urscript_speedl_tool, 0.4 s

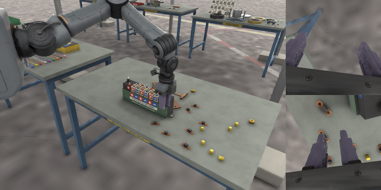R 103 535 795, 0 100 0, 69 0 73, 26. L -768 512 1176, 0 100 0, -91 0 -40, 94. Base. Camera 660, 0 52 85, 100 -1 0

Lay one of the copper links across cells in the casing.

speedl(in_tool([-0.204, -0.053, 0.085, 0.00, -0.01, 0.08]), a=5) # right
rq_move(185) # right
speedl(in_tool([0.000, 0.000, 0.000, 0.00, 0.00, 0.00]), a=5) # left
rq_move(0) # left
set_base([0.000, 0.000, 0.000])
